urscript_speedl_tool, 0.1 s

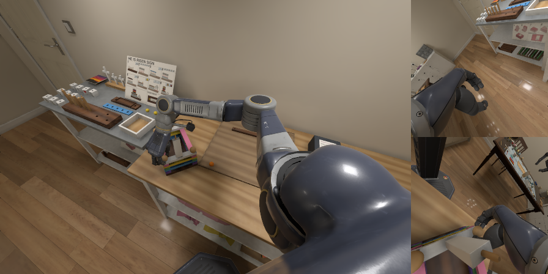R -173 533 389, -5 98 19, -43 15 -89, 22, tips 14 29 124, 24 66 125, 6 67 125, -10 40 60, -21 39 55. L -537 405 -21, 0 100 0, 70 0 -72, 32, tips 15 -23 124, 23 -70 125, 7 -70 125, -10 -40 66, -22 -39 59. Base. Head -34 46. Camera 656, 0 72 69, 100 0 0

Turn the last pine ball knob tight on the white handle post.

speedl(in_tool([0.000, 0.000, 0.000, 0.23, 0.26, 1.89]), a=5) # right
rq_move(235) # right
set_thumb([0.000, 0.000, 0.000]) # right
set_index([0.000, 0.000, 0.000]) # right
set_middle([0.000, 0.000, 0.000]) # right
set_ring([0.000, 0.000, 0.000]) # right
set_little([0.000, 0.000, 0.000]) # right
speedl(in_tool([0.000, 0.000, 0.000, 0.00, 0.00, 0.00]), a=5) # left
rq_move(169) # left
set_thumb([0.000, 0.000, 0.000]) # left
set_index([0.000, 0.000, 0.000]) # left
set_middle([0.000, 0.000, 0.000]) # left
set_ring([0.000, 0.000, 0.000]) # left
set_little([0.000, 0.000, 0.000]) # left
set_base([0.000, 0.000, 0.00])
set_head([0.00, 0.00])
